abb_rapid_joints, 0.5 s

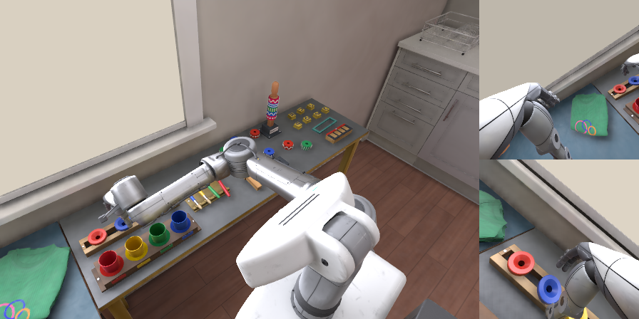R joints 76 24 -78 94 41 -81 88, 693 67 65, 0 0 -100, 100 2 0, 74, tips 11 5 134, 26 96 135, 7 96 135, -11 44 71. L joints 40 85 -3 124 81 -93 45, 548 423 338, 0 0 -100, -100 0 0, 104, tips 9 10 133, 25 -112 135, 7 -113 135, -11 -113 131. Torso joints 626. Base. Camera 21 223 895, 49 -53 -69, -71 -70 3
T_ROB_R: MoveAbsJ [76.1,24.2,-77.7,94.0,41.2,-81.1,88.3], vmax, fine, tool0;
T_ROB_R: g_MoveTo 74.1;
T_ROB_R: Set_thumb [11.2,5.5,133.8];
T_ROB_R: Set_index [25.6,95.5,135.3];
T_ROB_R: Set_middle [7.2,96.1,134.9];
T_ROB_R: Set_ring [-10.5,43.5,71.0];
T_ROB_L: MoveAbsJ [39.6,84.6,-3.4,124.2,81.4,-93.2,45.2], vmax, fine, tool0;
T_ROB_L: g_MoveTo 103.7;
T_ROB_L: Set_thumb [8.8,9.9,133.1];
T_ROB_L: Set_index [24.9,-112.5,134.8];
T_ROB_L: Set_middle [6.5,-112.6,135.3];
T_ROB_L: Set_ring [-11.4,-113.2,131.3];
Set_torso [625.8];
Set_base [0.0,0.0,0.0];

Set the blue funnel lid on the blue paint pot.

T_ROB_R: MoveAbsJ [75.7,23.9,-79.0,93.3,40.3,-79.8,88.9], vmax, fine, tool0;
T_ROB_R: g_MoveTo 63.6;
T_ROB_R: Set_thumb [12.2,10.0,133.8];
T_ROB_R: Set_index [25.7,89.5,135.3];
T_ROB_R: Set_middle [7.2,90.6,134.9];
T_ROB_R: Set_ring [-10.5,43.7,70.7];
T_ROB_L: MoveAbsJ [39.3,84.5,-3.3,124.3,81.2,-93.1,45.2], vmax, fine, tool0;
Set_torso [627.4];
Set_base [0.0,0.1,0.0];
